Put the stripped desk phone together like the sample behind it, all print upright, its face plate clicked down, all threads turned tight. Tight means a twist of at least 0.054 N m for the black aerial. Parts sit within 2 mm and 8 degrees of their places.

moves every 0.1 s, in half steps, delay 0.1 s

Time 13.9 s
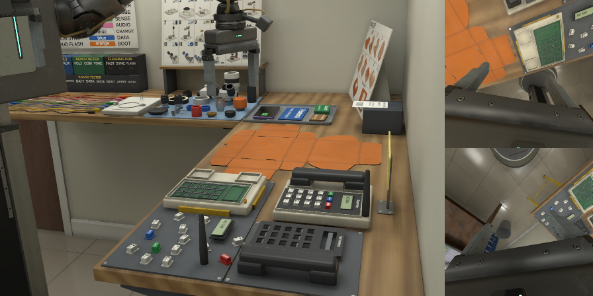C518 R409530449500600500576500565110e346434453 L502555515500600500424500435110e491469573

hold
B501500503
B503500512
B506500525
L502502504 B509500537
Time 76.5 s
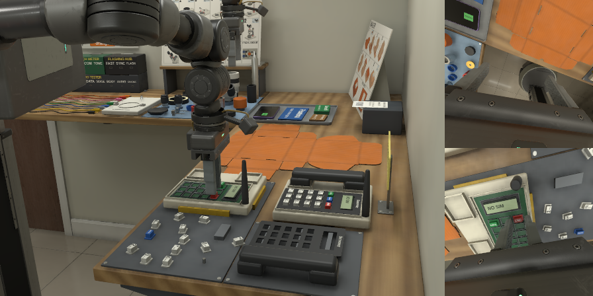C518 R490598480500600500478500402025e464505431 L505555612500600500485500401110e458469649

R487492458500414500500
R486498454500408500500
R487506452500406500500
R489518458500410500500
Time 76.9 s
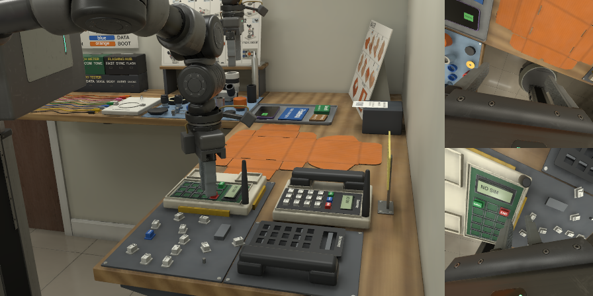C518 R488597472500600500537500407025e460500424 L505555612500600500485500401110e458469649

R491526469500416500500
R493526484500434500500e497502493
R497520493500454500500
R500510498500476500500
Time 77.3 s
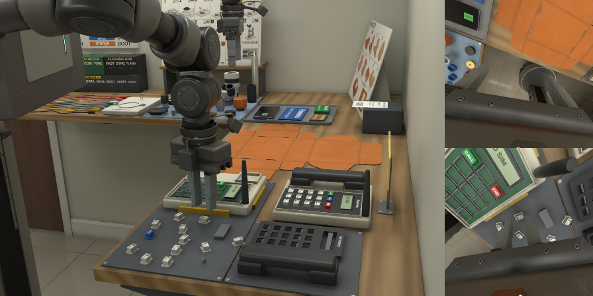C518 R486601465500600500583500444025e458500420 L505555611500600500485500401110e458469649

R498504500
hold
R500500500
R500502500
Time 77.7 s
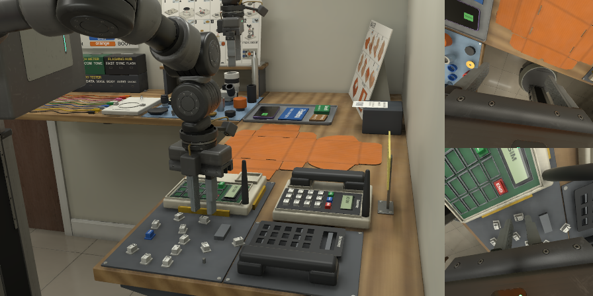C518 R486603465500600500589500454025e458501420 L505555612500600500485500401110e458469649

R500514500
R500526500
R500522500
R500510500500500500488
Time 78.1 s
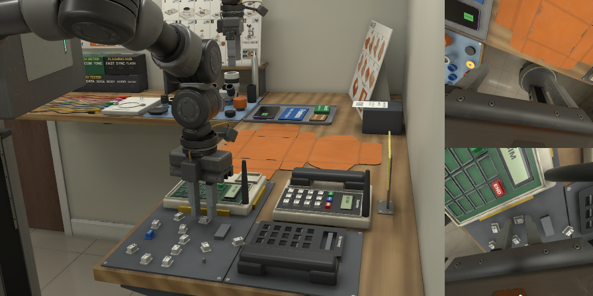C518 R486606465500600500589500453025e459503421 L505555612500600500485500401110e458469649

hold
hold
hold
hold
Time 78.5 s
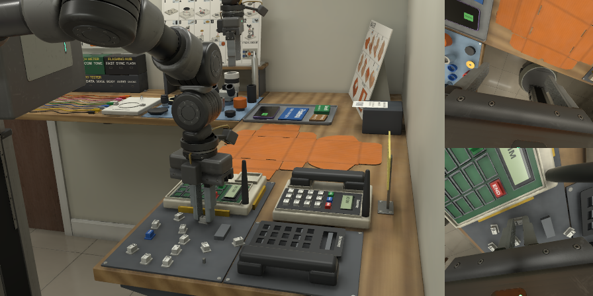C518 R486607465500600500589500454016e459504421 L505555612500600500485500401110e458469649

R500496500
R500488500500504500500
R499472504500522500500
R499458512500544500500
R504452534500566500500
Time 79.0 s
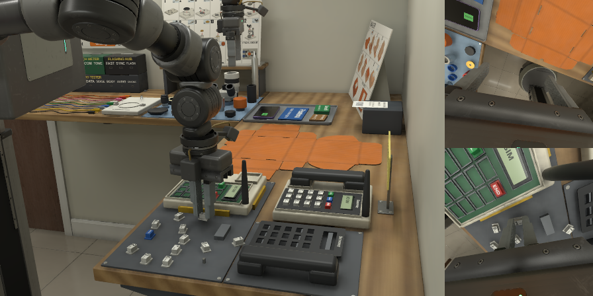C518 R486604465500600500585500448016e459502420 L505555612500600500485500401110e458469649

R508456555500582500500
R510472574500590502500e526494557
R510490582500592502500
R511500587500592500500
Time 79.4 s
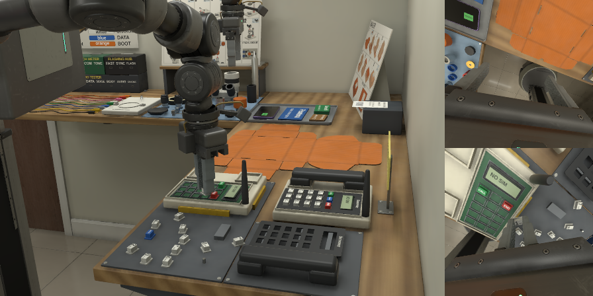C518 R487595476500600500544500410016e462499427 L505555611500600500485500401110e458469649

R508506580500586500500
R506512561500570500500e519504562
R505518540500552500500e512498546
R504520519500530500500
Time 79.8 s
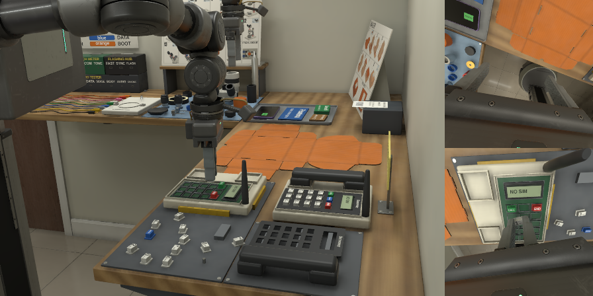C518 R489597492500600500484500401016e467503441 L505555612500600500485500401110e458469649

R501518506
R500512498
hold
hold
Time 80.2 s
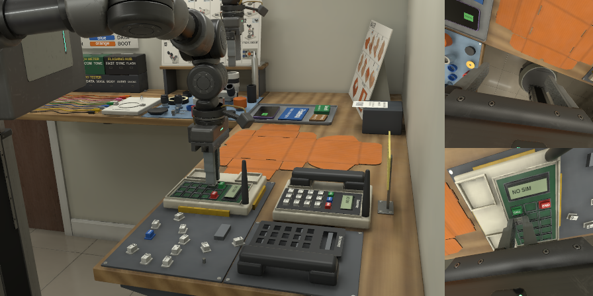C518 R489600495500600500470500404016e468504444 L505555612500600500485500401110e458469649

hold
R500504502
R500508500500500500505
hold
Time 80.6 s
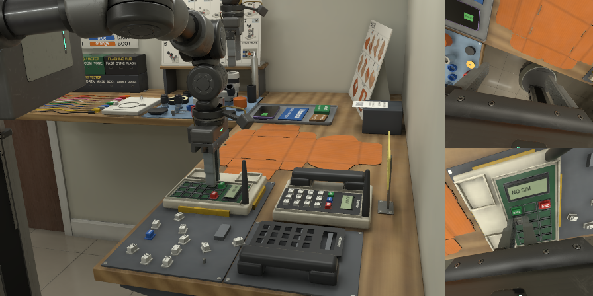C518 R489601495500600500471500404016e468505444 L505555612500600500485500401110e458469649

hold
hold
hold
R498490500
R497480495500500498504
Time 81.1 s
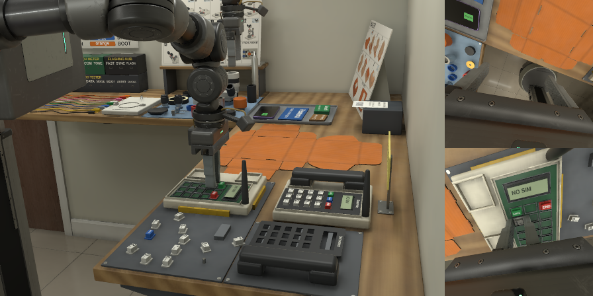C518 R489601495500600500471500404021e468505444 L505555612500600500485500401110e458469649

R491478475500498500500
R483480451500494500500
R476486427500492500500
R470494409500492500500
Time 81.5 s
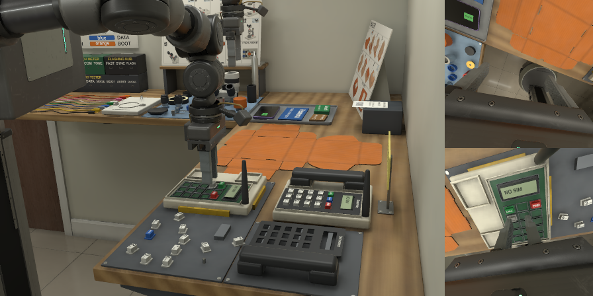C518 R487597490500600500473500404025e466502439 L505556612500600500485500401110e458469649

R467500402500490500500
R465502402500490500500e456490414
R466508406500490500500
R470516417500492502500
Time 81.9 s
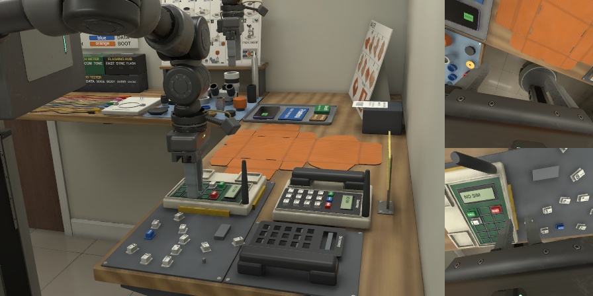C518 R481597469501600500479500402025e458500420 L505555611500600500485500401110e458469649

R480528444500494502500
R491532469500496500500
R497522487
hold
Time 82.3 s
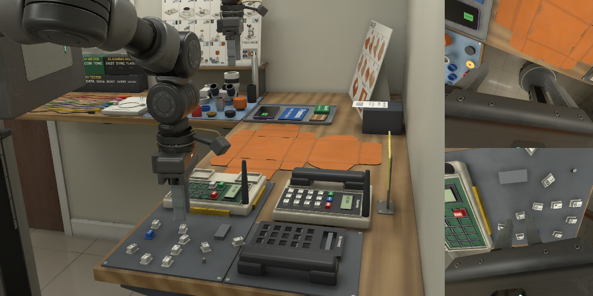C518 R476602456500600501484501401025e452503409 L505555611500600500485500401110e458469649

hold
hold
R500514502
R500526502
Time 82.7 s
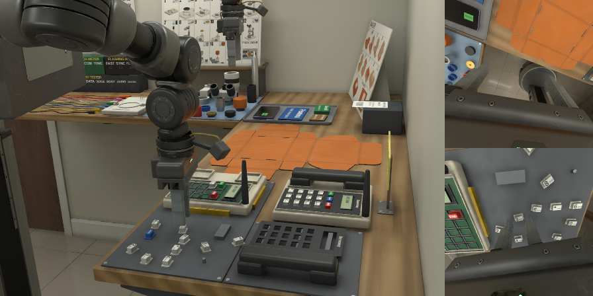C518 R476603456500600500484500401025e451504408 L505555612500600500485500401110e458469649

R500522500
R500510500
hold
hold
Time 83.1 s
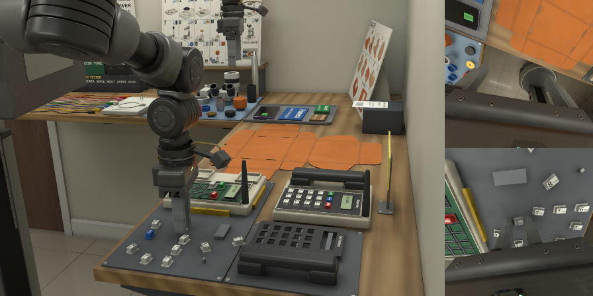C518 R476607456500600500484500401025e452507409 L505555612500600500485500401110e458469649

R500500500500498500488
hold
hold
hold
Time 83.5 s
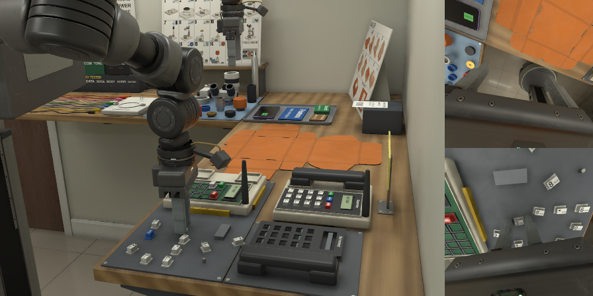C518 R476607456500600500485500401018e452507409 L505555612500600500485500401110e458469649

R498498500
R498494500
R500488500500502500500
R503468507500504500500
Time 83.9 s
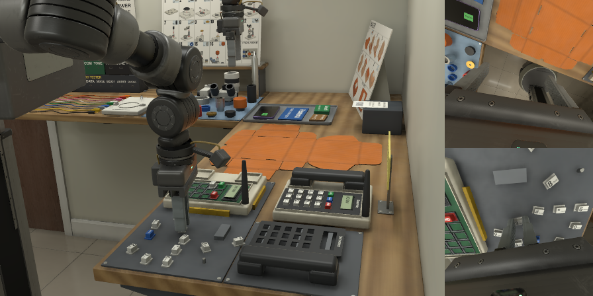C518 R476606456500600500485500401016e452507409 L505555612500600500485500401110e458469649

R506450518500506500500
R516450547500510500500
R526460574500512500500e537470564
R534478592498512501500
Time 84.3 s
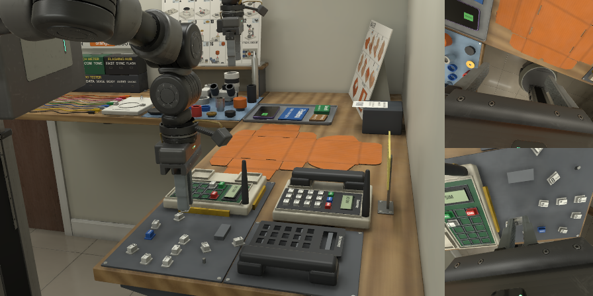C518 R478597463500600501479501402016e453502412 L505555611500600500485500401110e458469649

R534496592498512501500
R526512574500510500500
R517522551502506499500
R509522525502504499500
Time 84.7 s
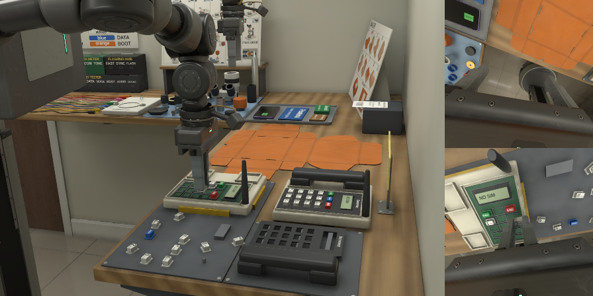C518 R485597480500600499472499404016e463501429 L505556612500600500485500401110e458469649

R503518507
R500510500500500500500
hold
hold
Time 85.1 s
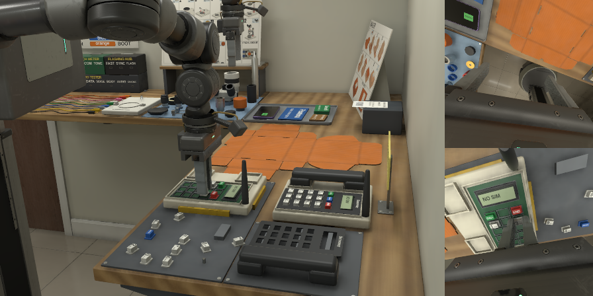C518 R485600482500600500471500404016e464504432 L505555611500600500485500401110e458469649

hold
R500506498
R500510498500500500505
hold
hold
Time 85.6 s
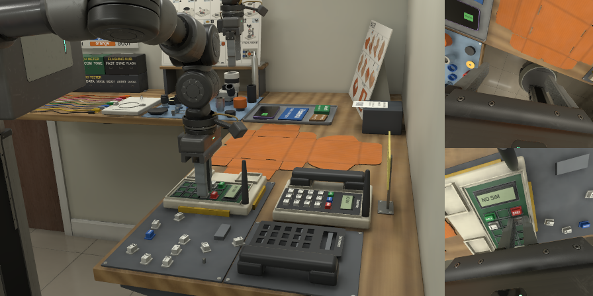C518 R485601482500600500471500404016e464505432 L505555612500600500485500401110e458469649

hold
hold
R500490500
R497482497500500500504
R479478483500498500500
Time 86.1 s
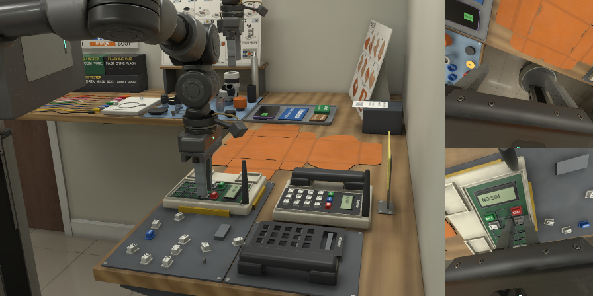C518 R485600482500600500471500404025e464504432 L505555612500600500485500401110e458469649

R459480464500494500500
R441486445500492500500e470478442
R427494434500492500500e463486430
R425506433500490500500
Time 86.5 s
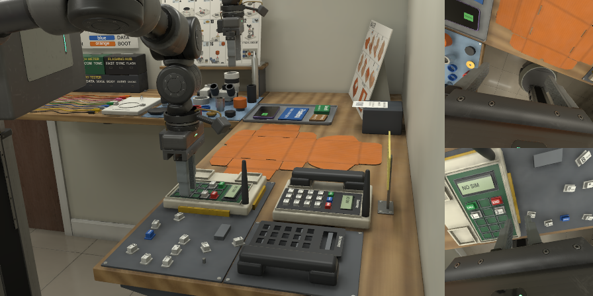C518 R476597474500600500475500403025e460500424 L505555612500600500485500401110e458469649

R430518439500490500500
R453528456500494502500
R475532476500496502500
R490522491
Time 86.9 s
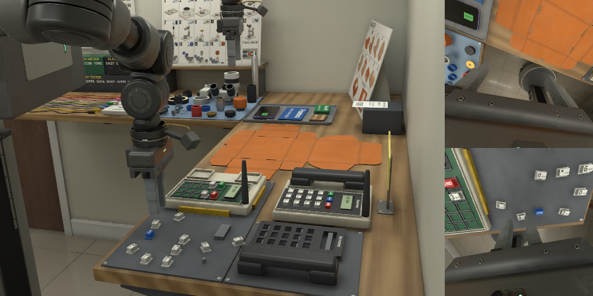C518 R463601462500600500480500402025e453503410 L505555611500600500485500401110e458469649

hold
hold
hold
R500514500
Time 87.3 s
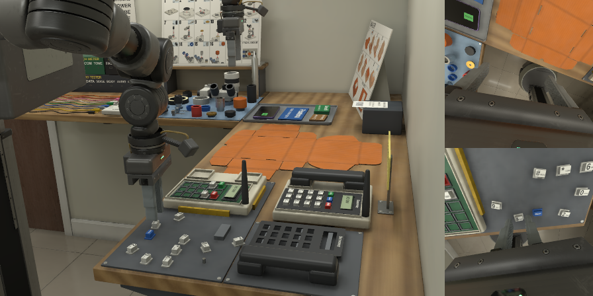C518 R463603462500600500481500402025e452505409 L505555612500600500485500401110e458469649

R500528500500498500500
R498524500
R500510500
hold
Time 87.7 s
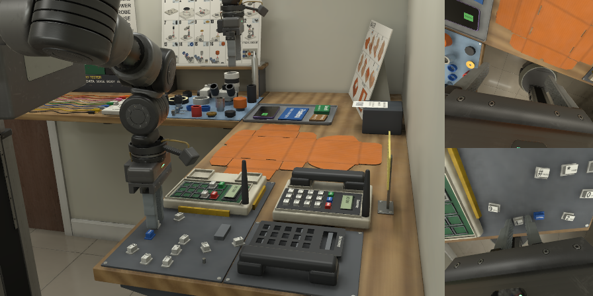C518 R462607462500600500482500402025e453508410 L505555612500600500485500401110e458469649

hold
R500500500500500500488
R500500500
hold
